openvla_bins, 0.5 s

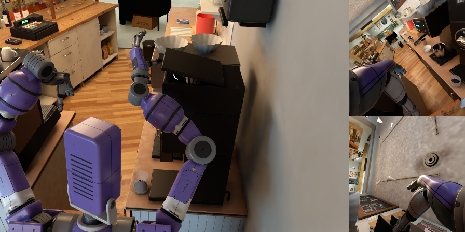R -90 -259 1164, 55 -55 63, -62 -77 -12, 96, tips 17 -13 123, 21 106 124, 4 106 125, -13 107 122. L -412 -57 1147, -4 83 56, -5 56 -83, 96, tips 15 12 123, 21 -106 124, 4 -106 125, -13 -107 122. Camera 1201, 4 -83 -56

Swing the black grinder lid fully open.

183 88 74 162 112 143 255 127 128 128 128 128 128 128 128 128 128 128 128 128 128 128 128 128 128 255 128 128 128 128 128 128 128 128 128 128 128 128
